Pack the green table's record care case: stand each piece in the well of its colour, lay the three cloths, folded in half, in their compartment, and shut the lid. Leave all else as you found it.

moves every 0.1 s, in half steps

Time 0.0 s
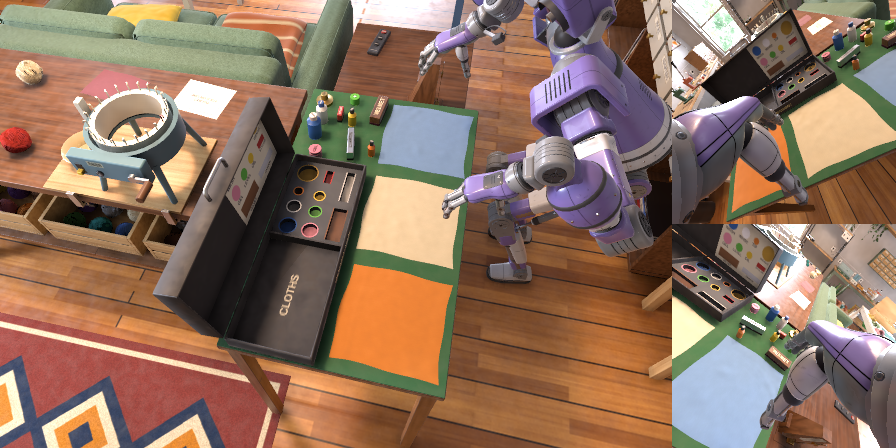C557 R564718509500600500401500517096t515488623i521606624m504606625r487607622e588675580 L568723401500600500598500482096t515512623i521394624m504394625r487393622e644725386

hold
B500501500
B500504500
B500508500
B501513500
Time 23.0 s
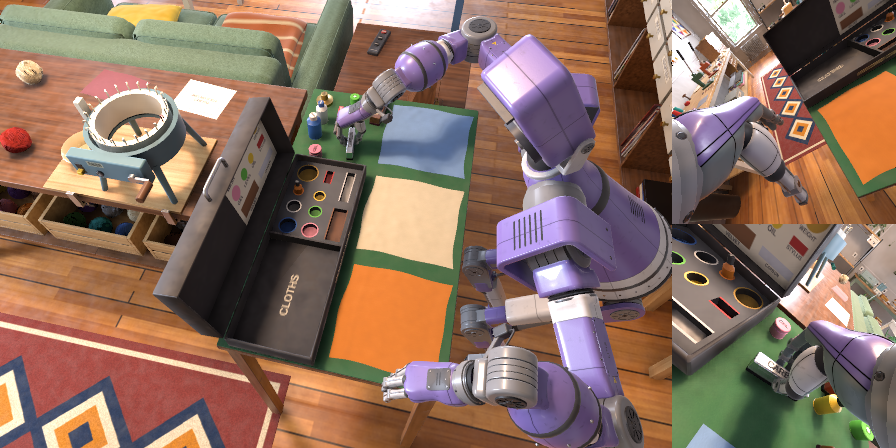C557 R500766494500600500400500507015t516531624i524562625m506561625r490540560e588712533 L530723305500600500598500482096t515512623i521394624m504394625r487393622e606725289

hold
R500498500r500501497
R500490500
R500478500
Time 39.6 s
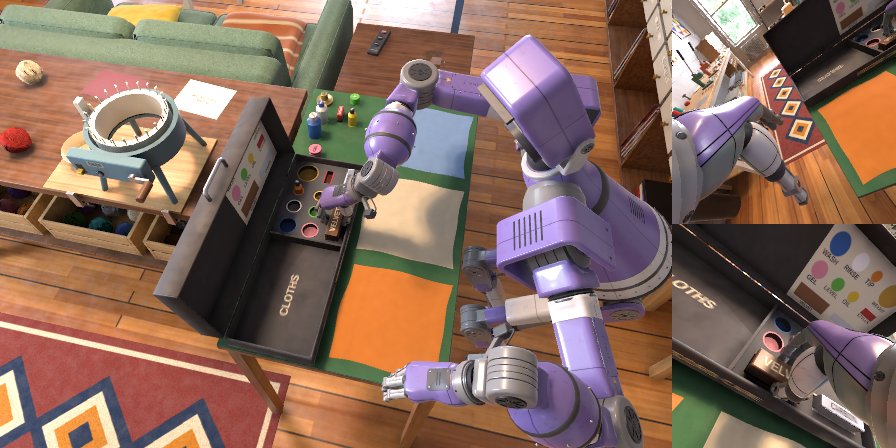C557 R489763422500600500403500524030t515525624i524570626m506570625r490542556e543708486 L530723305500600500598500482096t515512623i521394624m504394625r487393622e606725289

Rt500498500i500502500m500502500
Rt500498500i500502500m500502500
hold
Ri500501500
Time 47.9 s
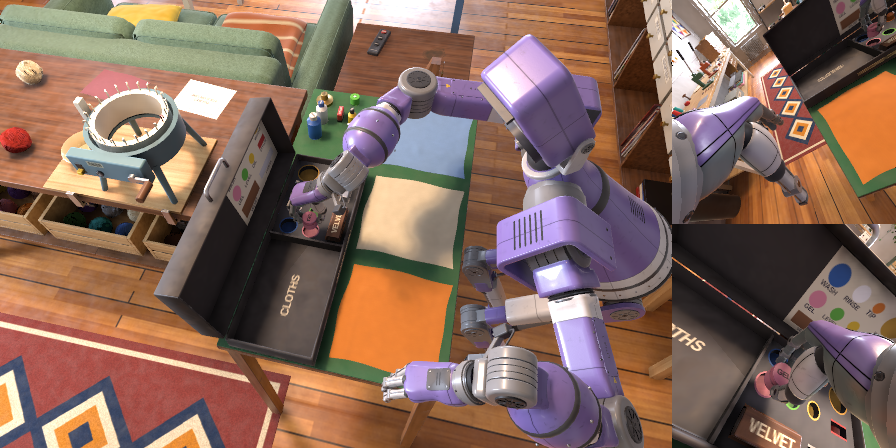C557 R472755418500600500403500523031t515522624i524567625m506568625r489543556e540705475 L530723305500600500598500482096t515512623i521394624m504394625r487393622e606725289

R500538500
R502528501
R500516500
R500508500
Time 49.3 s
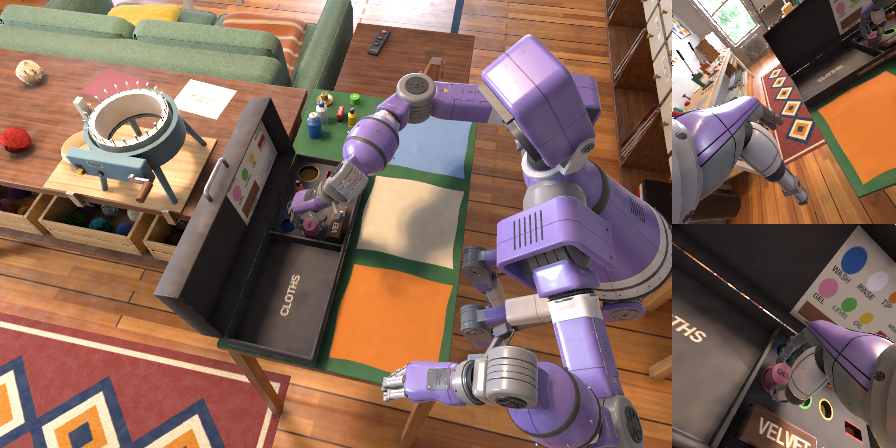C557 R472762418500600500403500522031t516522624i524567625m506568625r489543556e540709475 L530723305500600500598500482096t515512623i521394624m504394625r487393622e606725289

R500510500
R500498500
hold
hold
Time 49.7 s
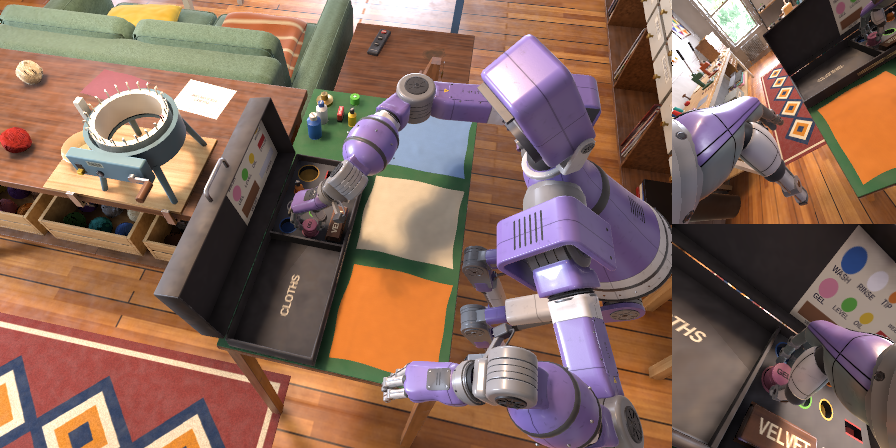C557 R472762418500600500403500522031t516522624i524567625m506568625r489543556e540709475 L530723305500600500598500482096t515512623i521394624m504394625r487393622e606725289

hold
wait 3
R500502500
R500504500
R502506501
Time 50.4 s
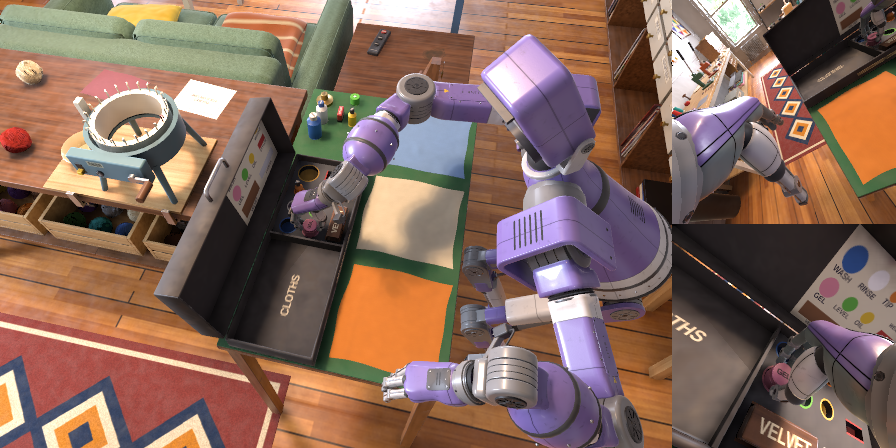C557 R472762418500600500403500522031t516522624i524567625m506568625r489543556e540710475 L530723305500600500598500482096t515512623i521394624m504394625r487393622e606725289

R502506501
R500504500
R500506500
R500506500
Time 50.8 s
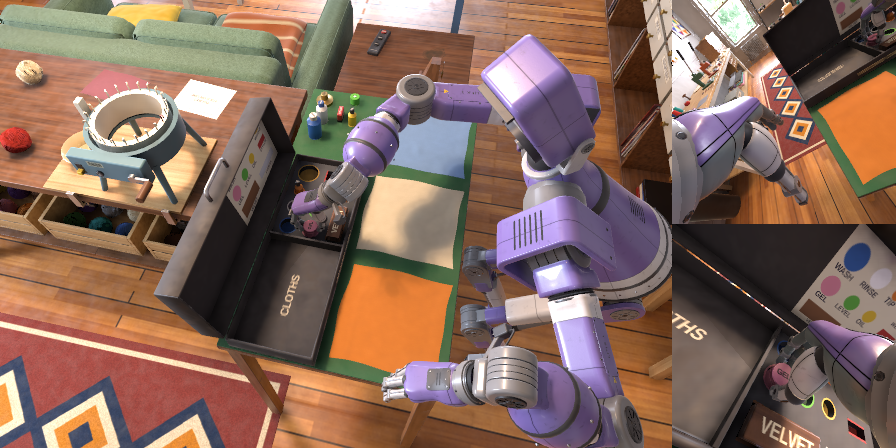C557 R472764418500600500403500522031t516522624i524567625m506568625r489543556e540710475 L530723305500600500598500482096t515512623i521394624m504394625r487393622e606725289

hold
R500504500
R500504500
R500504500
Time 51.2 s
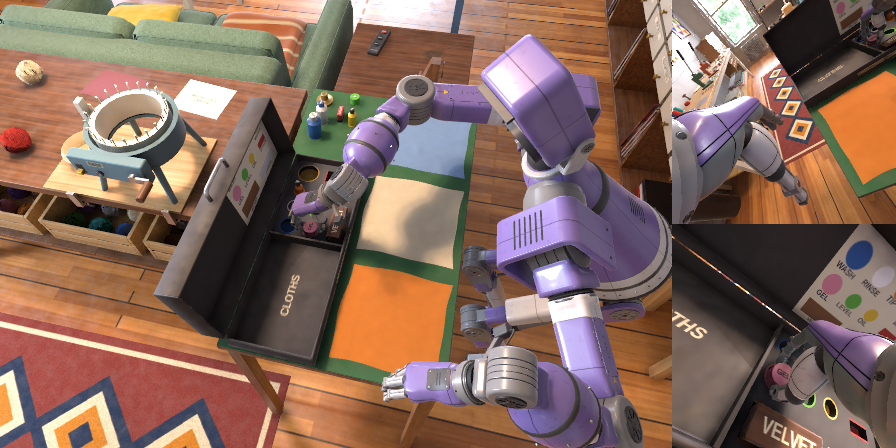C557 R472764418500600500403500522031t516522624i524567625m506568625r489543556e540711475 L530723305500600500598500482096t515512623i521394624m504394625r487393622e606725289

hold
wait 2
Rt500508499i499496499m500497499
Rt501500500i500499500m500499500
Rt500499500i500501500m500501500
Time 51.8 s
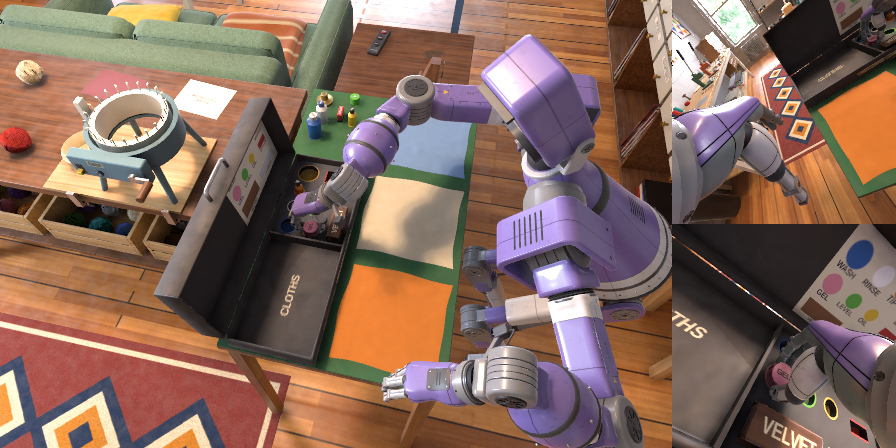C557 R472765418500600500403500522032t516521624i524568625m506569625r489543556e540711475 L530723305500600500598500482096t515512623i521394624m504394625r487393622e606725289

Rt500499500i500502500m500502500
Rt500498500i500502500m500503500
Rt500498500i500503500m500503500
Rt500497500i500503500m500503500r500500501
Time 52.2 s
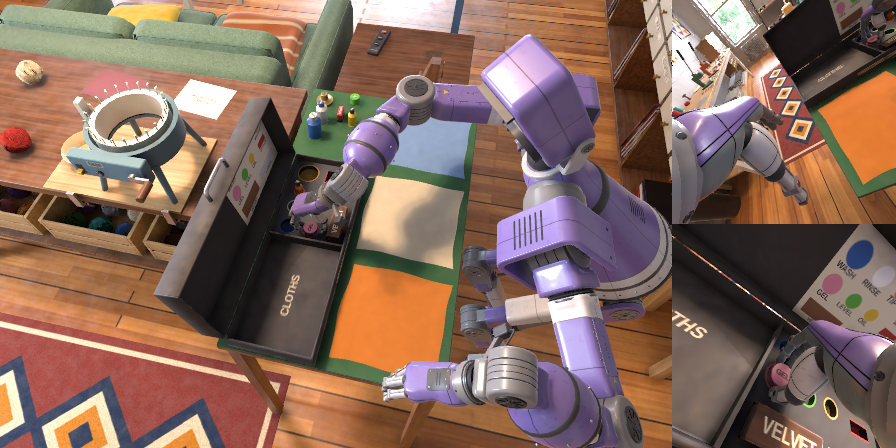C557 R472764418500600500403500522037t516519624i524570626m506572625r489543556e540711475 L530723305500600500598500482096t515512623i521394624m504394625r487393622e606725289

Rt500499500i500504500m500503500r500499502
Rt500501500r500499505
Ri499502500r500499505
Rt499501500r501499505
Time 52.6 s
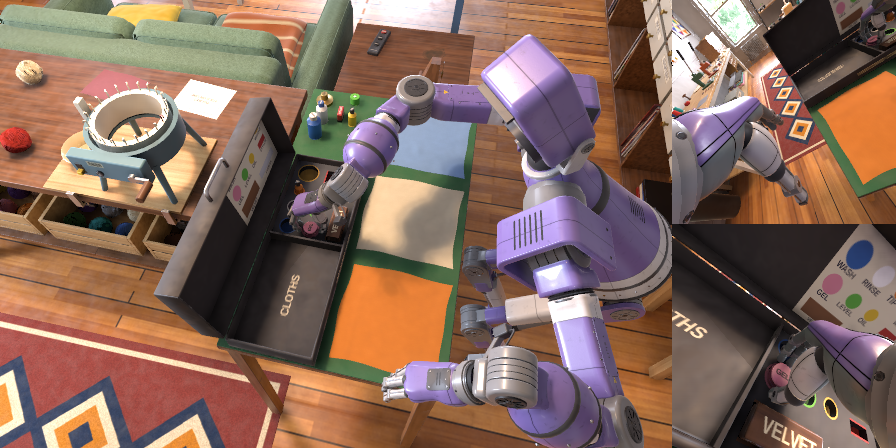C557 R472764418500600500403500522041t516518624i524574626m506574625r489542560e540711475 L530723305500600500598500482096t515512623i521394624m504394625r487393622e606725289

Rr501499505
Rr501499504
Rr500499503
hold
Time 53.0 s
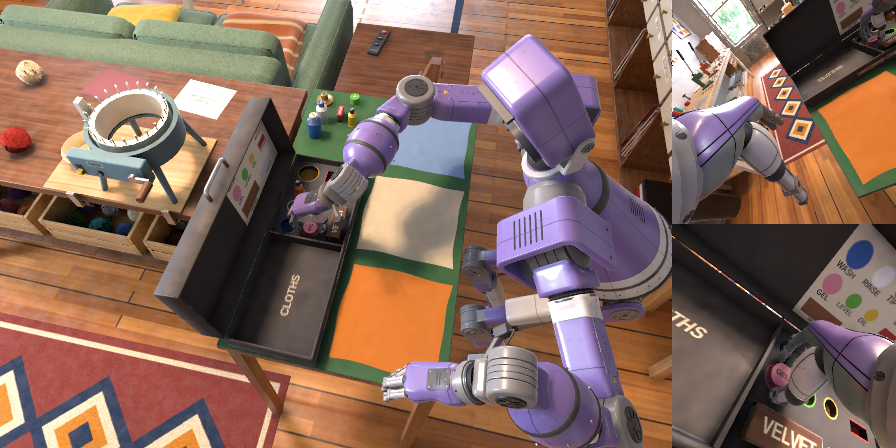C557 R472764418500600500403500522041t515518624i524574626m506574625r490540565e540711475 L530723305500600500598500482096t515512623i521394624m504394625r487393622e606725289

R500492500i500501500m500501500
R500476500
R500454500
R500436500
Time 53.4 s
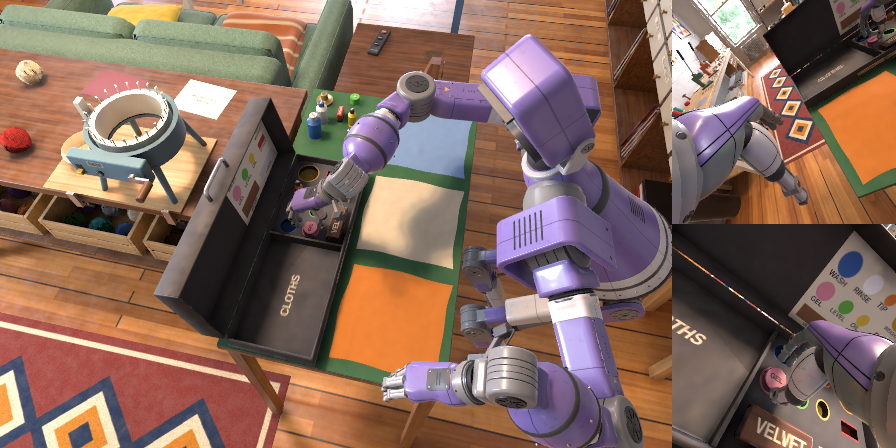C557 R472758418500600500403500522042t515518624i524575626m506575626r490540566e540708475 L530723305500600500598500482096t515512623i521394624m504394625r487393622e606725289

R504430517
R512442547
R518462573
R522482588
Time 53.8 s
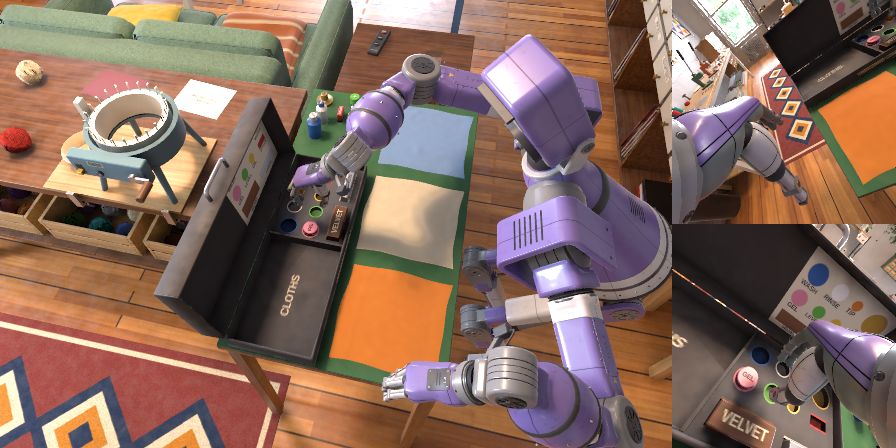C557 R475747429500600500403500522042t515518624i524575626m506575626r490540566e542702483 L530723305500600500598500482096t515512623i521394624m504394625r487393622e606725289

R524496594500502500500
R524500596
R524500596
R525500596
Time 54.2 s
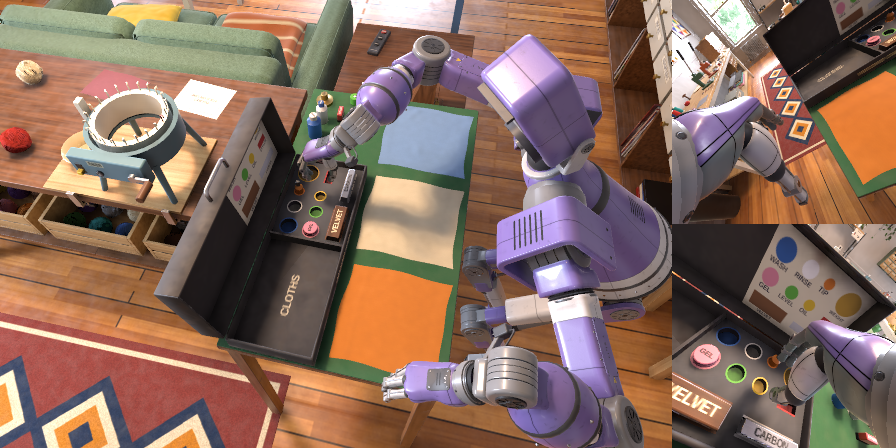C557 R480747449499600500403499523042t515518624i524575626m506575626r490540566e550702501 L530723305500600500598500482096t515512623i521394624m504394625r487393622e606725289

R525500598
R524502596501502498500
R525502596
R525500596
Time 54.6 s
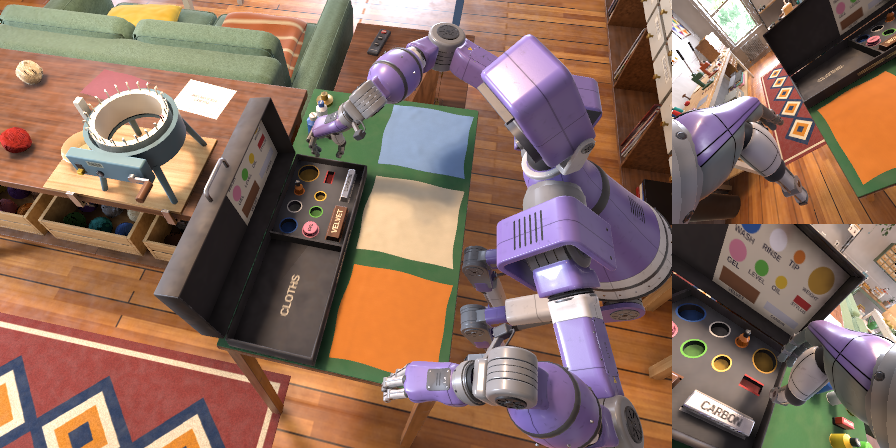C557 R485747469500600500403500524042t515518624i524575626m506575626r490540566e562704515 L530723305500600500598500482096t515512623i521394624m504394625r487393622e606725289

R525500598
R525500598
R524500596
R524500594
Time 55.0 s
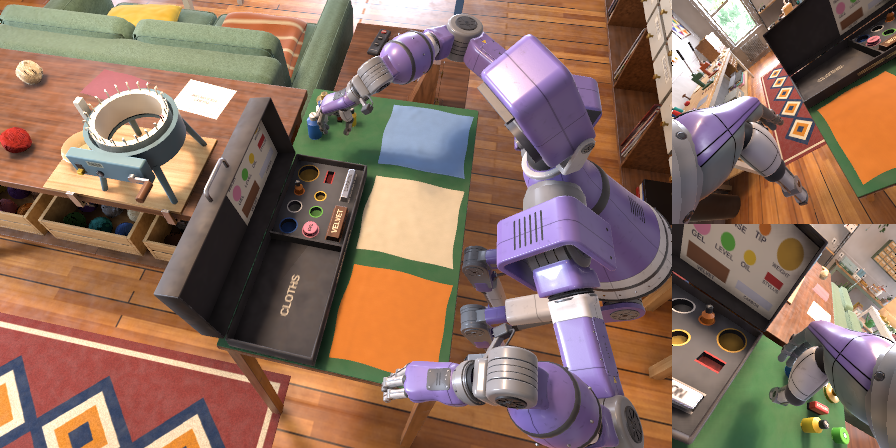C557 R490747490500600500403500524042t515518624i524575626m506575626r490540566e575705526 L530723305500600500598500482096t515512623i521394624m504394625r487393622e606725289

R524500596500502500500
R525500598
R525500596e559496526
R524500596e554498521 Le500500500
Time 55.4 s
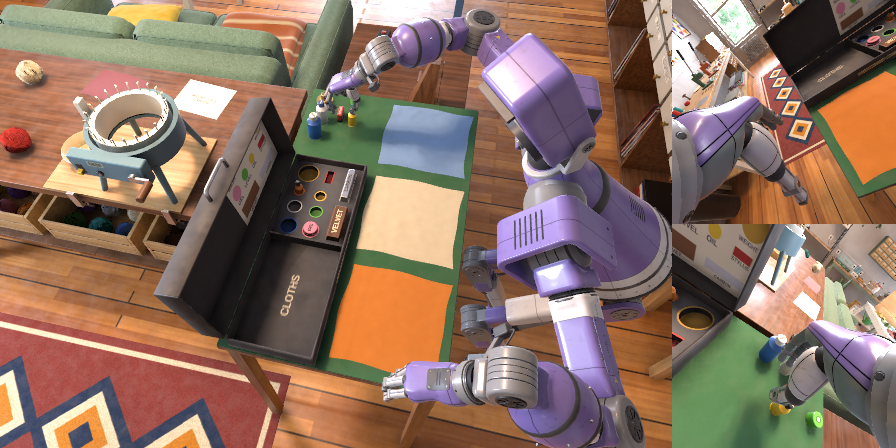C557 R496747510500600500403500525042t515518624i524575626m506575626r490540566e587706533 L530723305500600500598500482096t515512623i521394624m504394625r487393622e606725289

R525500598
R526502595
R525498596500502500500
R525500598
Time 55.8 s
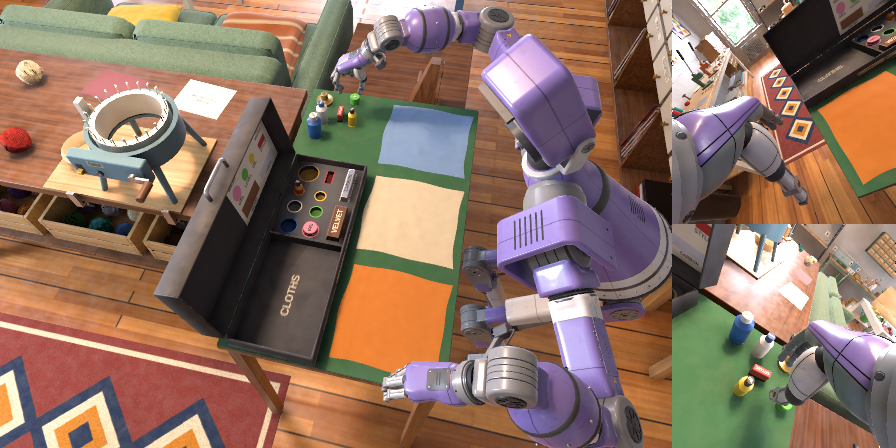C557 R501747530500600500403500526042t515518624i524575626m506575626r490540566e597707536 L530723305500600500598500482096t515512623i521394624m504394625r487393622e606725289

R521512586
R518530569
R511546544
R505552519
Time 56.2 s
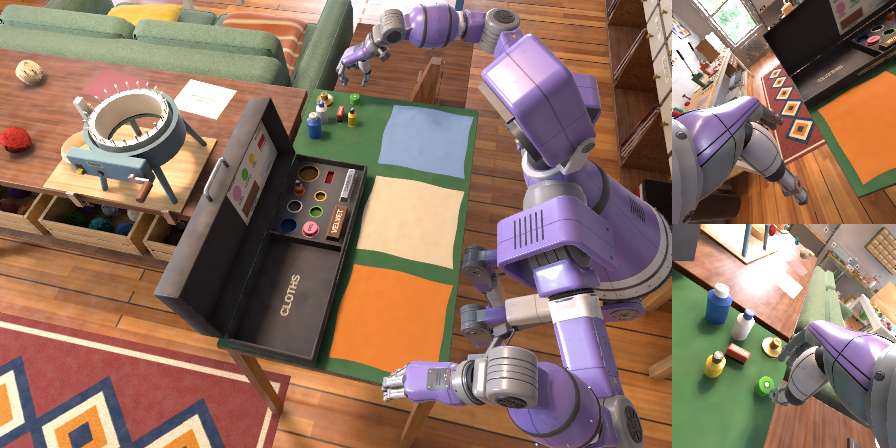C557 R504754543500600500403500526042t515518624i524575626m506575626r490540566e602709537 L530723305500600500598500482096t515512623i521394624m504394625r487393622e606725289

R500546504
R500538500
R500524500
hold
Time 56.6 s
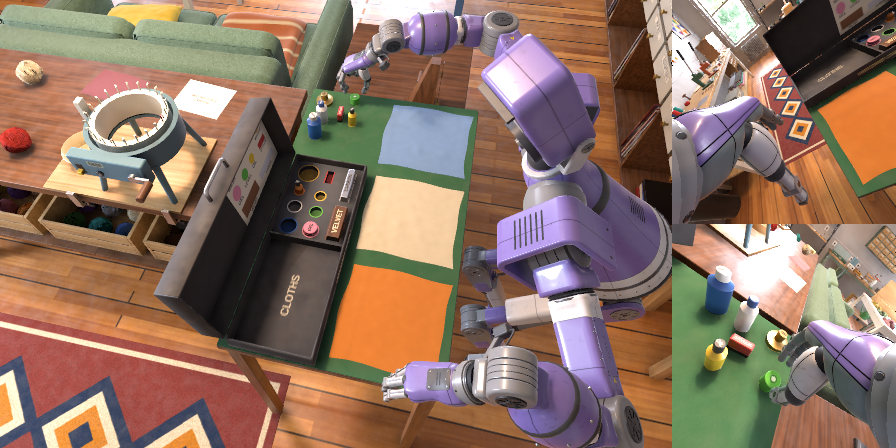C557 R504761543500600500403500526042t515518624i524575626m506575626r490540566e602711537 L530723305500600500598500482096t515512623i521394624m504394625r487393622e606725289

hold
hold
R501510498
R501522498
R500530500
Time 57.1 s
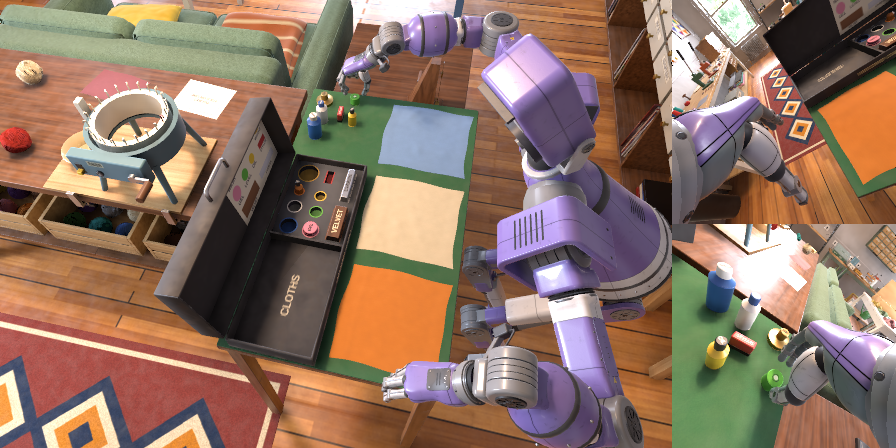C557 R504763543500600500403500526042t515518624i524575626m506575626r490540566e602712537 L530723305500600500598500482096t515512623i521394624m504394625r487393622e606725289

R500528500
R500522500
R500516500
R500508500
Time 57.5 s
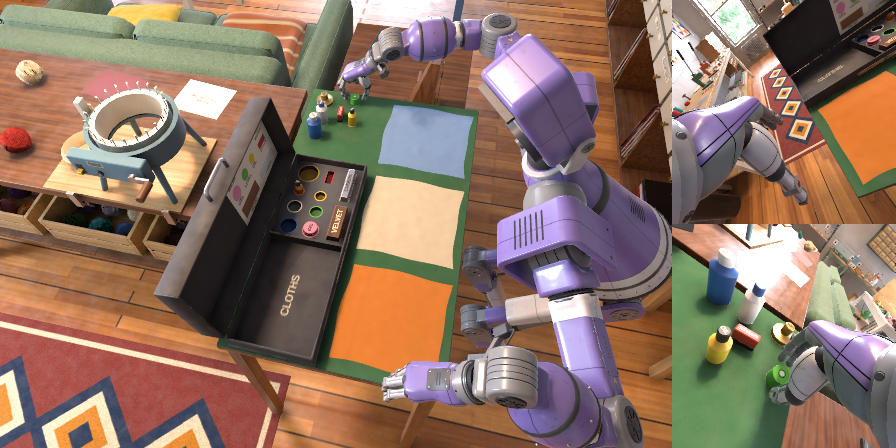C557 R504767543500600500403500526042t515518624i524575626m506575626r490540566e602713537 L530723305500600500598500482096t515512623i521394624m504394625r487393622e606725289

hold
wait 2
Rt500505500i500494500m500495500
hold
Rt500505500i500494500m500495500
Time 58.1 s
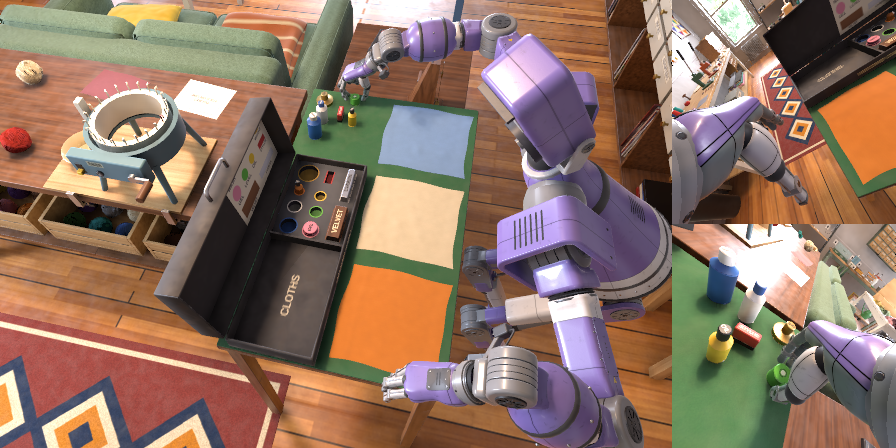C557 R504768543500600500403500526035t515522624i524571626m506572626r490540566e602713537 L530723305500600500598500482096t515512623i521394624m504394625r487393622e606725289

Rt500505500i500494500m500494500
Rt500504500i500494500m500495500
Rt500504500i500494500m500494500
Rt500499500i500499500m500494500
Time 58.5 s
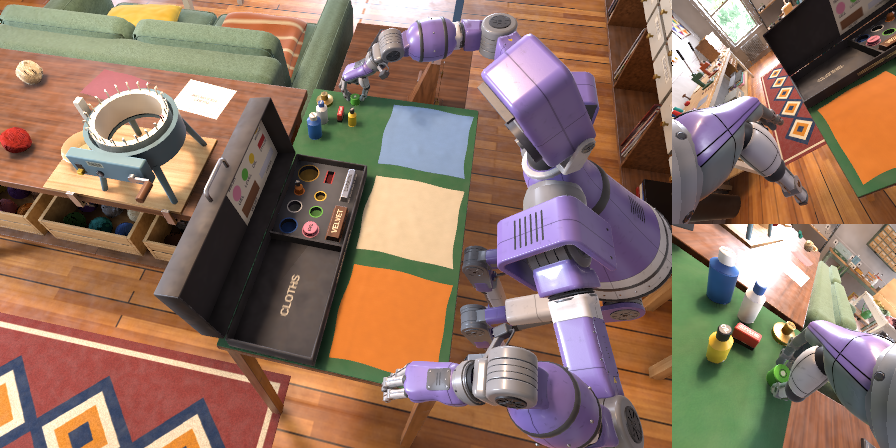C557 R504768543500600500403500526026t515525625i524566626m506566626r490540566e602713537 L530723305500600500598500482096t515512623i521394624m504394625r487393622e606725289

Rm500494500
R500502500t501505499i500496499m500499499
Rt501513497i499493498m500498498r500501498
Rr500500497
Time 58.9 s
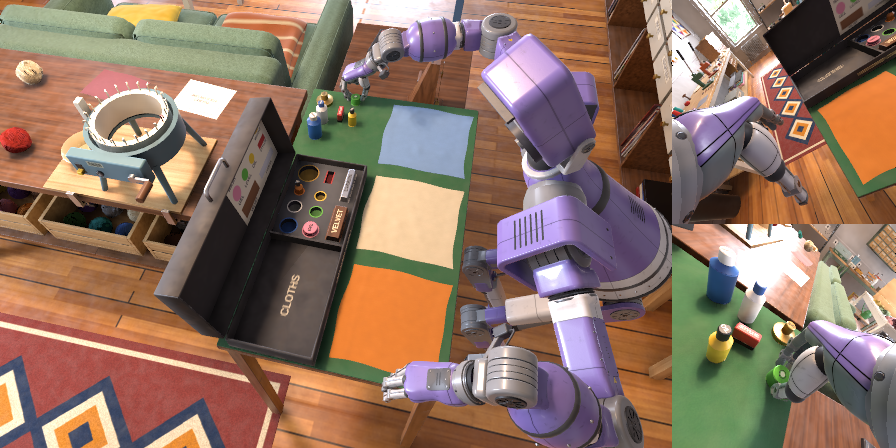C557 R504768543500600500403500526025t515525625i524564626m506564625r490540565e602713537 L530723305500600500598500482096t515512623i521394624m504394625r487393622e606725289

Rm500497498
Rt501512497i499493498m500496498r500500497
Rr500500497
hold
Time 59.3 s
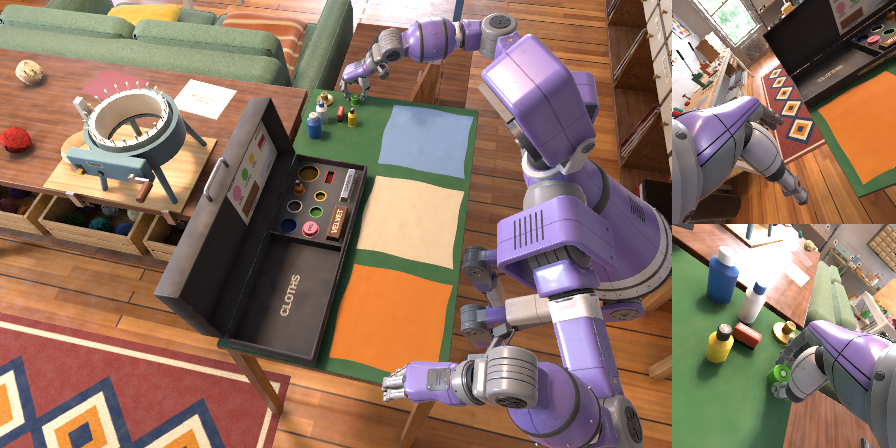C557 R504768543500600500403500526023t514526624i524564626m506564625r490540561e602713537 L530723305500600500598500482096t515512623i521394624m504394625r487393622e606725289

Rr500500497
Rt502512497
R500494500t502513497i499492498m500495498r500501497
R500482500
R500466500
